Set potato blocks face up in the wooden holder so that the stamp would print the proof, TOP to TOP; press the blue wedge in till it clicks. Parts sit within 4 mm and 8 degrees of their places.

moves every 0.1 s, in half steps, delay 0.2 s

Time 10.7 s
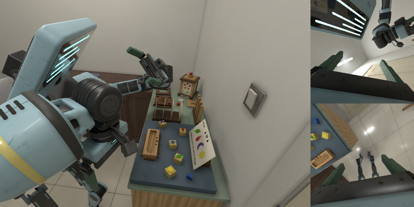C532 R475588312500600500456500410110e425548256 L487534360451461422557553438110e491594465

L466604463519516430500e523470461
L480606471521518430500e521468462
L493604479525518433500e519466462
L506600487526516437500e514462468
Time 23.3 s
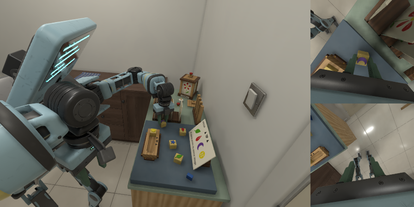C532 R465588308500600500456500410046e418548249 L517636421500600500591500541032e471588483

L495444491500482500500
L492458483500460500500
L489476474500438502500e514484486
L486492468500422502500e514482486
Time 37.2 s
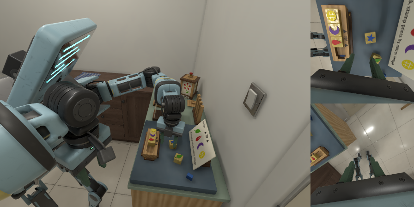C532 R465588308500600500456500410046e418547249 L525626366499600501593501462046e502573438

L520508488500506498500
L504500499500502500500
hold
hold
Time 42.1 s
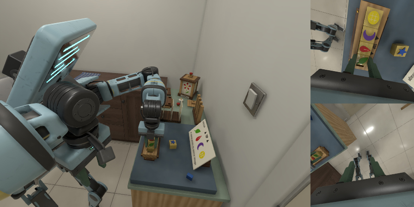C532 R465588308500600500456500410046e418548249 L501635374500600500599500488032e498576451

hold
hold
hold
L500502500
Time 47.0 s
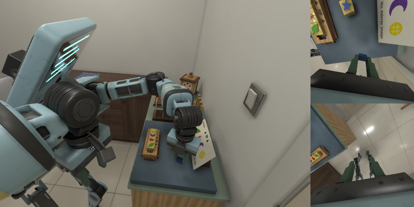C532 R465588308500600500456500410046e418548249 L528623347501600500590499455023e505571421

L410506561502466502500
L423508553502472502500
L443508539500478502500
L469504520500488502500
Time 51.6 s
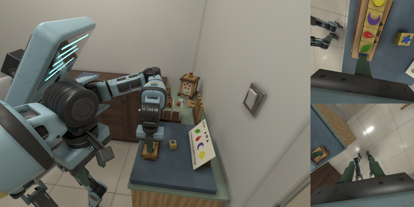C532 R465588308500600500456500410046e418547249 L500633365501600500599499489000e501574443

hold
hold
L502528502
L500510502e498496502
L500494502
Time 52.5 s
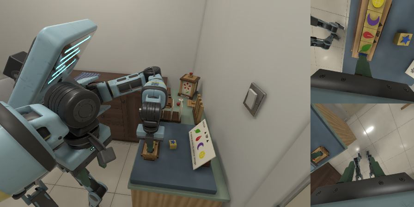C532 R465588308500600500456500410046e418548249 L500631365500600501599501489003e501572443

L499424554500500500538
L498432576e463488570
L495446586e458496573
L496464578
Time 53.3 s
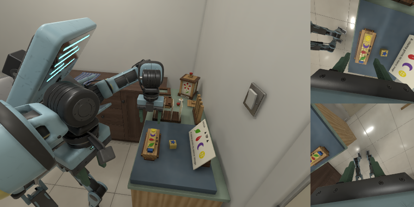C532 R465588308500600500456500410046e418548249 L499608388500600499599500489070e489570463

hold
hold
hold
hold
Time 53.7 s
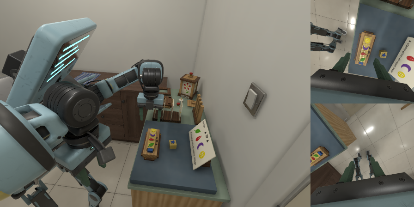C532 R465588308500600500456500410046e418548249 L499607389500600500599500489070e488570464

hold
hold
hold
hold
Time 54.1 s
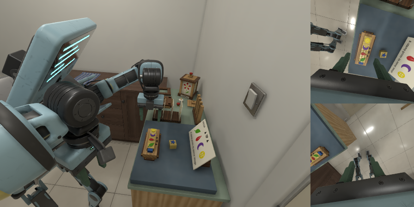C532 R465588308500600500456500410046e418548249 L499607389500600500599500489070e488570464

hold
hold
hold
hold
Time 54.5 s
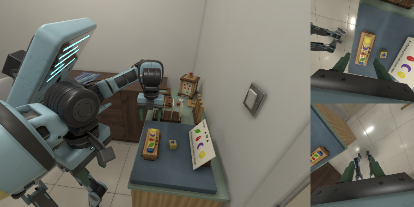C532 R465588308500600500456500410046e418548249 L499607389500600500599500489070e488570464

done
